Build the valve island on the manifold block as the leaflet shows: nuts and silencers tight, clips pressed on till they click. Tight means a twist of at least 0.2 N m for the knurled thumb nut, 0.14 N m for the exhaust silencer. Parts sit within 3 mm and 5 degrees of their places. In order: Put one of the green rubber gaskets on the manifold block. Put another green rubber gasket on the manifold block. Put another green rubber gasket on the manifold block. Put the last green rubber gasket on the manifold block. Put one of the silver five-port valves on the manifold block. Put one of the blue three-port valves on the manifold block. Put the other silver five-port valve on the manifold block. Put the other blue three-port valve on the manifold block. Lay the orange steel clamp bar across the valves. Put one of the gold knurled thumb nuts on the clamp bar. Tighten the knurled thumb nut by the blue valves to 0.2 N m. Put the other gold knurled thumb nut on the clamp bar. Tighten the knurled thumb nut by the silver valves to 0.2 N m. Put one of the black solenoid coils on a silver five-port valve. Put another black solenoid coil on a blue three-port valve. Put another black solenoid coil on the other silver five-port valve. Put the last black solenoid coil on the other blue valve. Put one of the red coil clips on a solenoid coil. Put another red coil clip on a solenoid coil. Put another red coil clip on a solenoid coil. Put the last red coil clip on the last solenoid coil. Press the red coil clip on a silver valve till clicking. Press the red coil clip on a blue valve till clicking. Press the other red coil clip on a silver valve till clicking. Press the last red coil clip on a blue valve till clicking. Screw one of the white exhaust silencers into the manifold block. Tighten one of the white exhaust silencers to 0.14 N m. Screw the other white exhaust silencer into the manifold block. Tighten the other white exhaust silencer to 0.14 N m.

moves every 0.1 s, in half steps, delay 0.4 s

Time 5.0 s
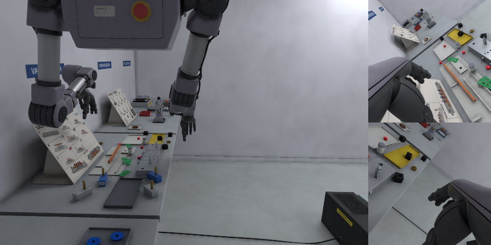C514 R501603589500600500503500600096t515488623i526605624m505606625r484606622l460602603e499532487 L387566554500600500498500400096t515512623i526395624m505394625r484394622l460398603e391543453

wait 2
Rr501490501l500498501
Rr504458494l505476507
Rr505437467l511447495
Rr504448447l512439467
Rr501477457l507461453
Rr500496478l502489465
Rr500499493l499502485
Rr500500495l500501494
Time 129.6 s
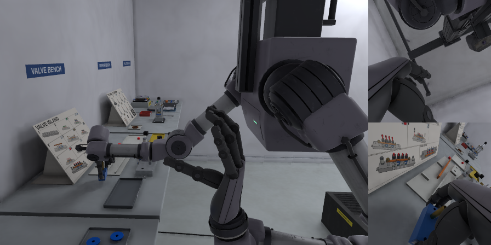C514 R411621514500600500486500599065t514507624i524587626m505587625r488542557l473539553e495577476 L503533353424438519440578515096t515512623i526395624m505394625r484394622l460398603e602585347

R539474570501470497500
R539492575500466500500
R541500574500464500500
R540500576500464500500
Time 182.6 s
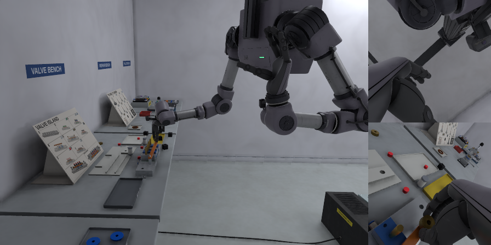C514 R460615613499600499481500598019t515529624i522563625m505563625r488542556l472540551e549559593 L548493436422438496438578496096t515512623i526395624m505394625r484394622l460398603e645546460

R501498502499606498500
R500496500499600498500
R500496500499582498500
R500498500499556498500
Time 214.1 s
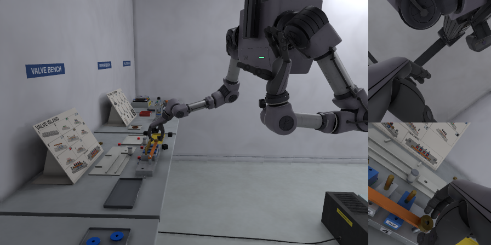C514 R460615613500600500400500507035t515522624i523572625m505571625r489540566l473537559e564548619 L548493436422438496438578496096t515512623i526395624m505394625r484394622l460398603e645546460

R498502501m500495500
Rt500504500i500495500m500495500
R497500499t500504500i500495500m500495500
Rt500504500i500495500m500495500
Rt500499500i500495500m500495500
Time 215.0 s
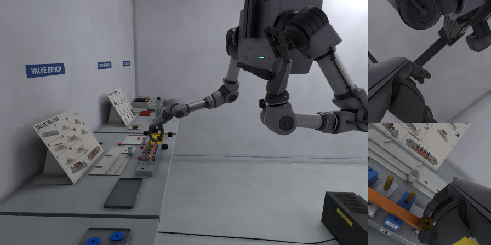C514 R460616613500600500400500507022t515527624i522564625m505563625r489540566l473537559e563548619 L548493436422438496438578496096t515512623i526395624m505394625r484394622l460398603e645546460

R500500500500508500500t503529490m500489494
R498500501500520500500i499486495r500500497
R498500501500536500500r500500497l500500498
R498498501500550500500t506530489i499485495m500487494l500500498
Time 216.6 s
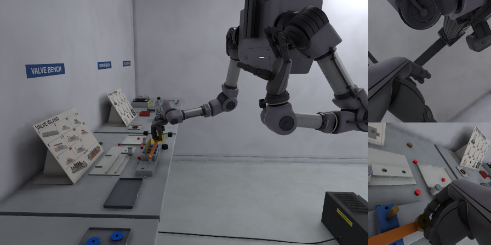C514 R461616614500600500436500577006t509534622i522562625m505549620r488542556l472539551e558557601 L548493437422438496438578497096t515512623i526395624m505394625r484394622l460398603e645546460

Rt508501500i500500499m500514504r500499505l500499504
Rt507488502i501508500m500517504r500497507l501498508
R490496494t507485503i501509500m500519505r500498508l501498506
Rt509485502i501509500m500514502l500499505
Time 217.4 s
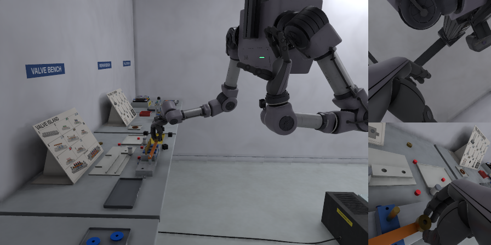C514 R460616614500600500436500577025t511526624i522568625m505565624r489540563l473538558e557557601 L548493437422438496438578496096t515512623i526395624m505394625r484394622l460398603e645546460

R499458507500498500500t499502500
R499464530500486500500
R497480557500474500500
R496492571500468500500
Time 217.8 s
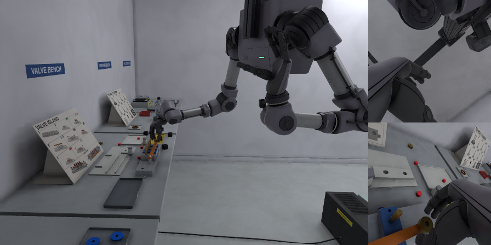C514 R460615613500600500436500577037t516520624i523572625m505572625r489540566l473538560e557557600 L548493436422438496438578496096t515512623i526395624m505394625r484394622l460398603e645546460

R495498574498466501500
R495500574498464501500
R496500575500464500500
R497500573500466500500
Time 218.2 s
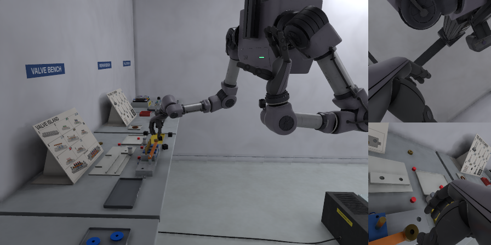C514 R459608620500600500429500570035t515522624i523572625m505572625r489540566l473538560e559552611 L548493436422438496438578496096t515512623i526395624m505394625r484394622l460398603e645546460

R496500568498468501500
R497498557498474501500
R496498543500482500500
R498500522500492500500
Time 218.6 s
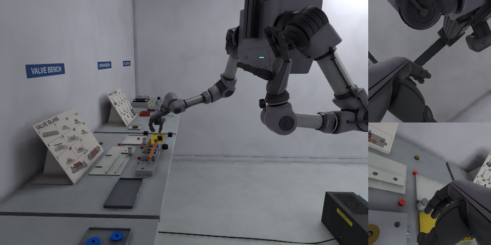C514 R458608636500600500413500548035t515522624i523572625m505572625r489540566l473538560e559540629 L548493437422438496438578496096t515512623i526395624m505394625r484394622l460398603e645546460

R500500504501498502500
hold
R500500500500500500500
hold
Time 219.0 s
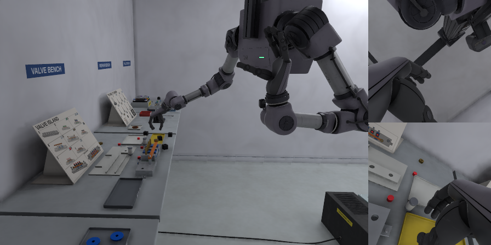C514 R457608648501600500405501530035t515522624i523572625m505572625r489540566l473538560e557530638 L548493437422438496438578496096t515512623i526395624m505394625r484394622l460398603e645546460

hold
hold
hold
R502502499
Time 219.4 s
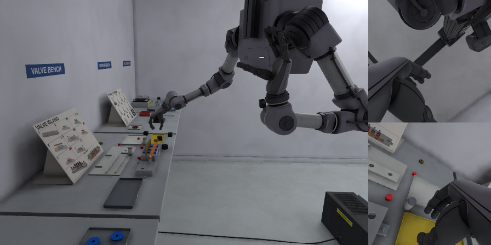C514 R457608649500600500404500529035t515522624i523572625m505572625r489540566l473538560e557530638 L548493436422438496438578496096t515512623i526395624m505394625r484394622l460398603e645546460

R501502497
hold
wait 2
B501500500
B505499500
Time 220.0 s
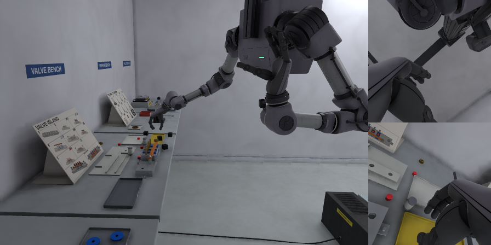C514 R457608649500600500404500529035t515522624i523572625m505572625r489540566l473538560e557530638 L548493436422438496438578496096t515512623i526395624m505394625r484394622l460398603e645546460

R500500500 B514496500
B525493500
B534491500
B543489500
B550487500
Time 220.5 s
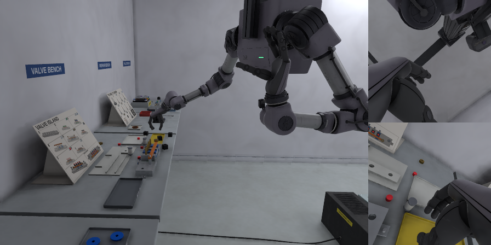C514 R456608649500600500404500529035t515522624i523572625m505572625r489540566l473538560e556530638 L547493436422438496438578496096t515512623i526395624m505394625r484394622l460398603e644546460

B556485499
B559484499
B563483500
B565483500
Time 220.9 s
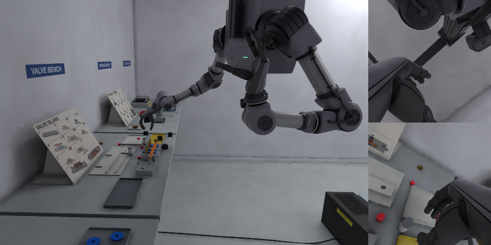C514 R439609649500600500404500529035t515522624i523572625m505572625r489540566l473538560e542530638 L530493436422438496438578496096t515512623i526395624m505394625r484394622l460398603e630546460

B565483500
B562483500
B557485500
B552486499
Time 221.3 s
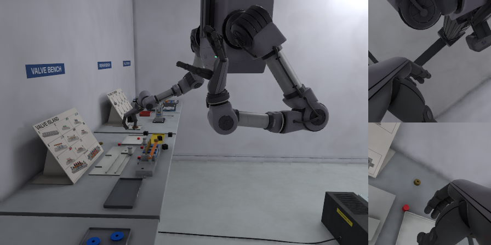C514 R411608649500600500404500529035t515522624i523572625m505572625r489540566l473538560e515530637 L502493436422438496438578497096t515512623i526395624m505394625r484394622l460398603e603546459

B546488500
B538490500
B529492500
B519495500
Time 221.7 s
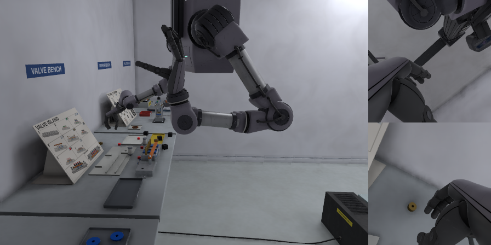C514 R384608648500600500404500529035t515522624i523572625m505572625r489540566l473538560e487530637 L474493436422438496438578497096t515512623i526395624m505394625r484394622l460398603e574546459

B510497500
hold
hold
hold
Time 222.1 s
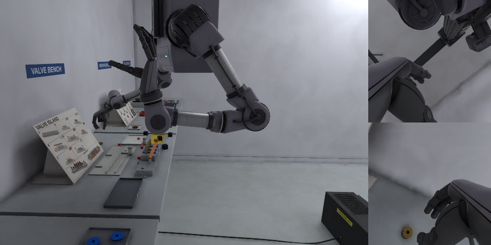C514 R367608648500600500404500529035t515522624i523572625m505572625r489540566l473538560e469530637 L458493435422438496438578497096t515512623i526395624m505394625r484394622l460398603e556546459

hold
hold
hold
R500526500
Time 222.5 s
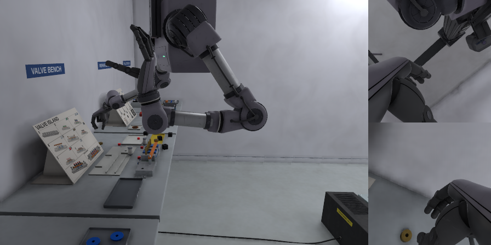C514 R366608648500600500404500529035t515522624i523572625m505572625r489540566l473538560e466530637 L457493436422438496438578497096t515512623i526395624m505394625r484394622l460398603e554546459

R500554500
R501572497
R500574500
R500568500
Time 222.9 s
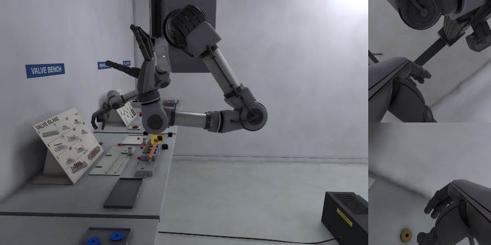C514 R366609648500600500404500529035t515522624i523572625m505572625r489540566l473538560e466530637 L457493436422438496438578497096t515512623i526395624m505394625r484394622l460398603e554546459

R500556500
R500544500
R500528500
R501514502
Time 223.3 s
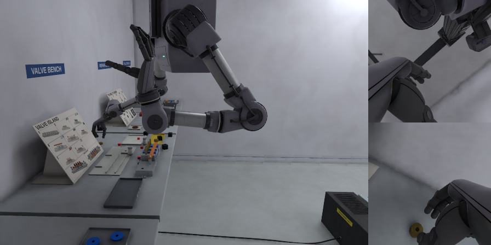C514 R366624648500600499404500529035t515522624i523572625m505572625r489540566l473538560e462541626 L457493436422438496438578497096t515512623i526395624m505394625r484394622l460398603e554546459

hold
R500500500
hold
Rt500501500m500499500
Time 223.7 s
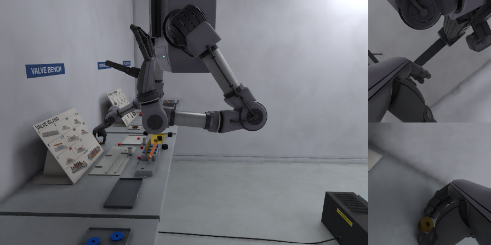C514 R366633648500600499404500529035t515522624i523572625m505572625r489540566l473538560e458546619 L457493436422438496438578497096t515512623i526395624m505394625r484394622l460398603e554546459

Rt500504500i500496500m500495500
hold
Rt500504500m500495500
Rt500504500i500496500m500495500
Rt500504500m500495500
Rt500504500i500496500m500495500
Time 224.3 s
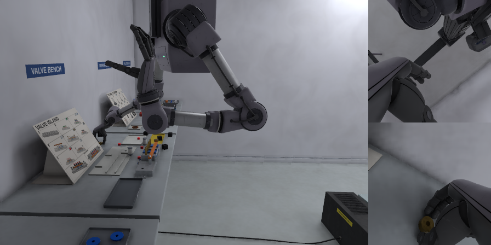C514 R366633648500600500404500529033t515523624i523571625m505570625r489540566l473538560e457546619 L457493436422438496438578497096t515512623i526395624m505394625r484394622l460398603e554546459

Rt500499500i500496500m500500499
Rm500501500
Rt500506499i500499500m500497499
Rt501515496i500497499m500493498r500500498l500500498
